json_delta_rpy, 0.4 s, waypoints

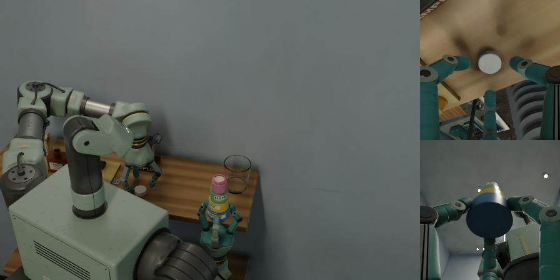R 373 -99 160, 1 0 100, -80 60 0, 52, tips 0 -35 146, 30 16 146, -30 17 146. L 452 227 46, 0 0 -100, 37 -93 0, 60, tips 0 38 146, 33 -19 146, -33 -19 146. Base. Camera -537 -597 1165, 69 40 -60, 53 -85 3

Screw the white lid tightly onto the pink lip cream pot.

{"right": {"position": {"x": 0.1, "y": -1.0, "z": -0.6}, "rotation": {"roll": 0.0, "pitch": 0.0, "yaw": 0.1}, "grip": 0.26, "thumb": {"thumb_x": -1.0, "thumb_y": 21.3, "thumb_z": -7.1}, "index": {"index_x": -20.4, "index_y": -13.9, "index_z": -9.0}, "middle": {"middle_x": 24.1, "middle_y": -16.5, "middle_z": -11.0}}, "left": {"position": {"x": 0.5, "y": 0.1, "z": -13.3}, "rotation": {"roll": 0.0, "pitch": 0.0, "yaw": -0.1}, "grip": 0.36, "thumb": {"thumb_x": 0.0, "thumb_y": -4.0, "thumb_z": 0.0}, "index": {"index_x": -4.0, "index_y": 2.0, "index_z": 0.0}, "middle": {"middle_x": 4.0, "middle_y": 2.0, "middle_z": 0.0}}, "base": {"forward": 0.0, "left": -0.1, "turn_left": 0.0}}
